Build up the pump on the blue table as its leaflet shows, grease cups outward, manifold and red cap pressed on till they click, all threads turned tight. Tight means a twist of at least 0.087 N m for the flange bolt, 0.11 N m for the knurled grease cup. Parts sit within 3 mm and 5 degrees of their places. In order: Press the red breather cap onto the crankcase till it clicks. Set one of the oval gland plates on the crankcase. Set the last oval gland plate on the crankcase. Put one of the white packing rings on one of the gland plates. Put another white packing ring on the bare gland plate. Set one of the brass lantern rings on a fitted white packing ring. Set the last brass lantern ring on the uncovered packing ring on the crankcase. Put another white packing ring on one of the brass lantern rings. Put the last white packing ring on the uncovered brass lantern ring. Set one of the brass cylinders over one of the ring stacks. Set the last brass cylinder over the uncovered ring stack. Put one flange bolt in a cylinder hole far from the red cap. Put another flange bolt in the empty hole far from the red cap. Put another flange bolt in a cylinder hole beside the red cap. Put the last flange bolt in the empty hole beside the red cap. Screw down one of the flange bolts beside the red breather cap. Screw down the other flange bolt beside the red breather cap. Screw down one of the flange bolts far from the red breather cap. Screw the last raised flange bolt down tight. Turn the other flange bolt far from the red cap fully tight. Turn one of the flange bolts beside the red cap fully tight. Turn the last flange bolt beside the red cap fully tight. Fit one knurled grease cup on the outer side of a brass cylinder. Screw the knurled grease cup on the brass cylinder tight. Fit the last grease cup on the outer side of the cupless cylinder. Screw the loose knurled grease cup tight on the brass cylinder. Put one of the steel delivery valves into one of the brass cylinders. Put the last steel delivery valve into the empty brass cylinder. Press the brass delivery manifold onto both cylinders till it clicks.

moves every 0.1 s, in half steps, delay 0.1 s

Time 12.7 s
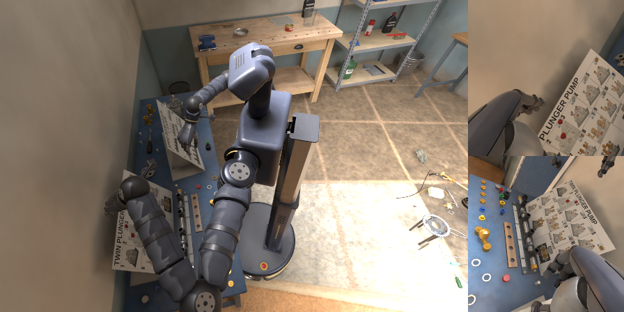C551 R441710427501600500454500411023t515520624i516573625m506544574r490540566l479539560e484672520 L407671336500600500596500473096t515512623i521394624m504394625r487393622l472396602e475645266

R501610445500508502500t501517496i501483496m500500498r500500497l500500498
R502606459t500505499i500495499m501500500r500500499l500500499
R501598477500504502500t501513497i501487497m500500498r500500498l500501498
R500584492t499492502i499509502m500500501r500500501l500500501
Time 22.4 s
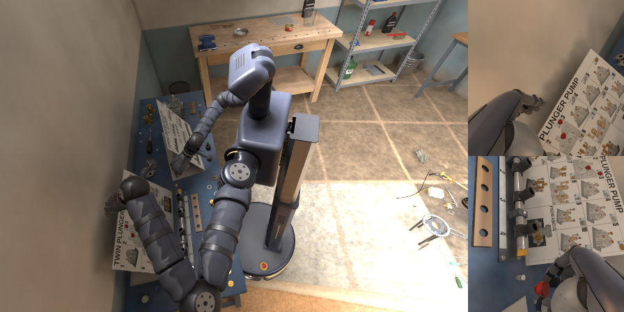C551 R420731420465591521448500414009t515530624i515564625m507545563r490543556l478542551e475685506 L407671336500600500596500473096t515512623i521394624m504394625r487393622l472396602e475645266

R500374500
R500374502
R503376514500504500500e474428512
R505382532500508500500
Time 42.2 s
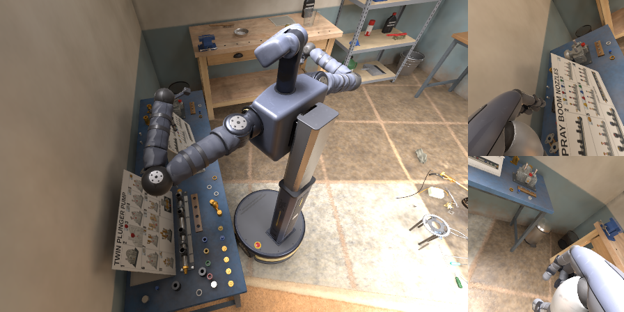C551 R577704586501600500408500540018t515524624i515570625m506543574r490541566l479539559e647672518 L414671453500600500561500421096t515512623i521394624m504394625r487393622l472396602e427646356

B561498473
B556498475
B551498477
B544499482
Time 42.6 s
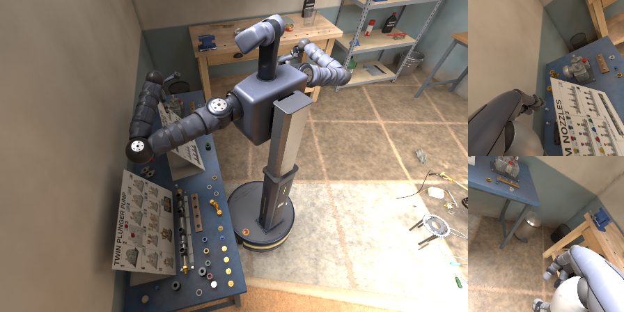C551 R575704603501600500412500547018t515524624i515570625m506543574r490541566l479539559e640672530 L402671484500600500555500416096t515512623i521394624m504394625r487393622l472396602e408646386

R500500498 B537499485
B529499488
L503498493 B521499491
B512499496
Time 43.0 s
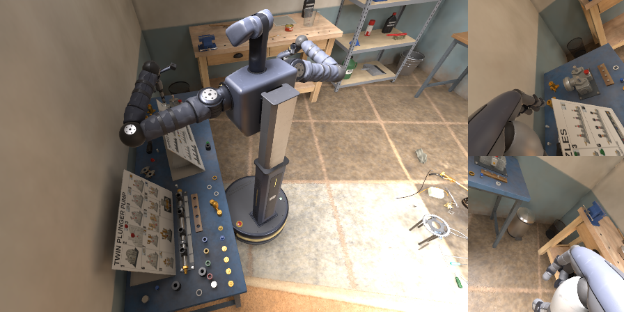C551 R573704613501600500414501551018t515524624i515570625m506543574r490541566l479539559e636672536 L396671500500600499552499414096t515512623i521394624m504394625r487393622l472396602e398646402

hold
hold
hold
hold
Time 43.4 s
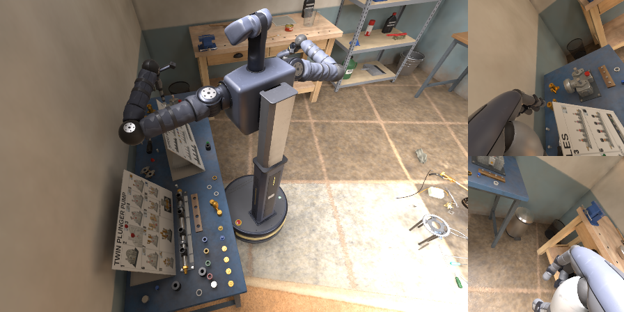C551 R573704613501600500414500551018t515524624i515570625m506543574r490541566l479539559e635672537 L396670500500600500552500414096t515512623i521394624m504394625r487393622l472396602e398646403

hold
hold
hold
hold
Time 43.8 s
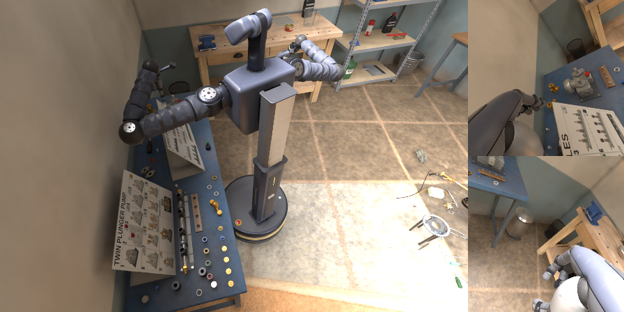C551 R573704613501600500414500551018t515524624i515570625m506543574r490541566l479539559e636672537 L396671501500600500551500414096t515512623i521394624m504394625r487393622l472396602e398646403

B500500500
hold
hold
L500498502
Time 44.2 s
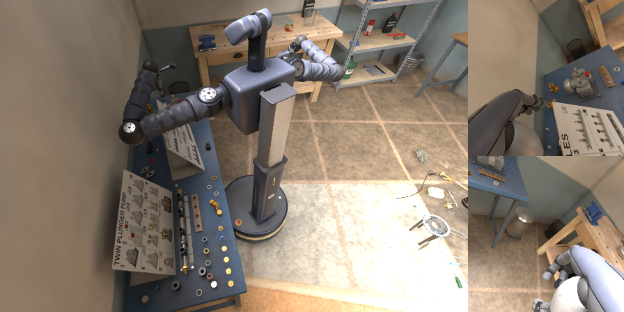C551 R573704613501600500414500551018t515524624i515570625m506543574r490541566l479539559e636672537 L396671501500600500551500414096t515512623i521394624m504394625r487393622l472396602e398646403

L502496502498502502500
L502496502
L503496504498502502500
L503496505499504504500
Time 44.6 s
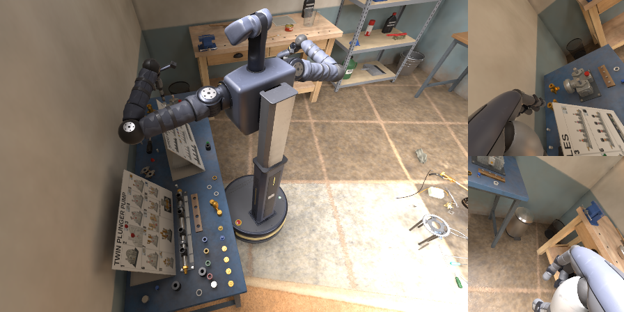C551 R573704613501600500414500551018t515524624i515570625m506543574r490541566l479539559e636672537 L396670501499600499551500414096t515512623i521394624m504394625r487393622l472396602e397645404

L504494507499504504500
L506494507498504502500
L506494507498504502500
L506496507499504504500
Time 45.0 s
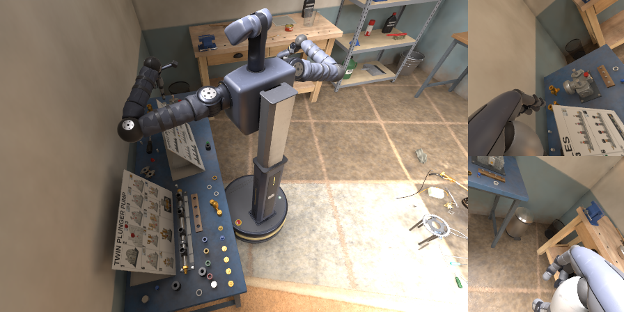C551 R573704613501600500414500551018t515524624i515570625m506543574r490541566l479539559e636672537 L397669502496600498548500412096t515512623i521394624m504394625r487393622l472396602e396645406

L508496509499506504500
L508494511498506502500
L509494512498506502500
L511496512500506502500
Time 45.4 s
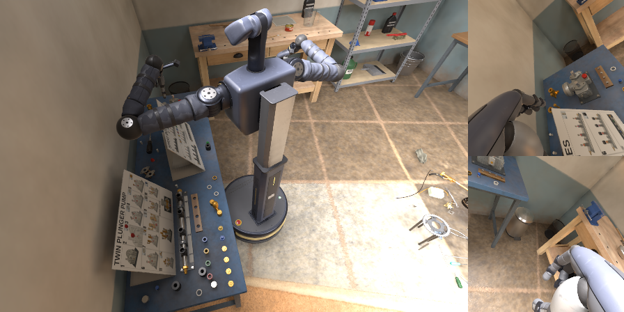C551 R573704613501600500414500551018t515524624i515570625m506543574r490541566l479539559e636672537 L399668505494600497544500410096t515512623i521394624m504394625r487393622l472396602e394644409

L510498510500506502500e494500511
L510498510500506500500e496500509
L510498510502506500500e494500509
L510498510502506500500e495500507
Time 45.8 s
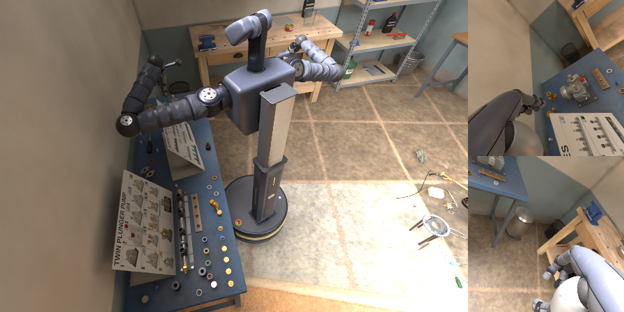C551 R573704613501600500414500551018t515524624i515570625m506543574r490541566l479539559e636672537 L401667507493600498540501408096t515512623i521394624m504394625r487393622l472396602e393644411

L510500508502504500500e497500505
L507498505504504497500e498500500
L505500503e501502496
L502502500503500495500e504502491
